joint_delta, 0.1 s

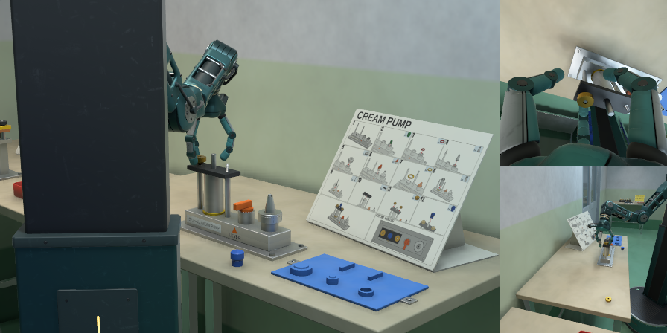R joints 23 33 81 32 -89 133, 569 -148 1018, -1 0 -100, -86 -52 0, 75, tips 0 -43 153, 37 22 152, -44 25 153. Torso joints 802. Base. Camera -1263 -174 1397, 98 -4 -22, -4 -100 0

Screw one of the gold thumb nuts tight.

R487515471494521502485t500500500i501501500m509495499 B500500500
